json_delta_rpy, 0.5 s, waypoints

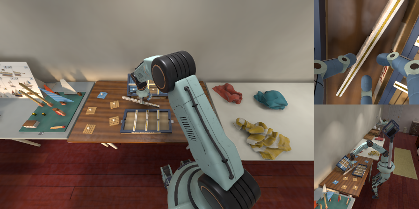R 565 167 56, 8 -5 -100, 84 -53 9, 37, tips 0 -26 147, 23 13 146, -23 13 147. Base. Camera 43 193 713, 56 -14 -82, -24 -97 0

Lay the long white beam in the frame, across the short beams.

{"arm": {"position": {"x": -1.0, "y": -4.1, "z": -19.5}, "rotation": {"roll": 0.1, "pitch": -0.1, "yaw": 0.1}, "thumb": {"thumb_x": 0.0, "thumb_y": 0.2, "thumb_z": 0.0}, "index": {"index_x": 0.2, "index_y": 0.0, "index_z": -0.1}, "middle": {"middle_x": -0.3, "middle_y": 0.5, "middle_z": 0.0}}}
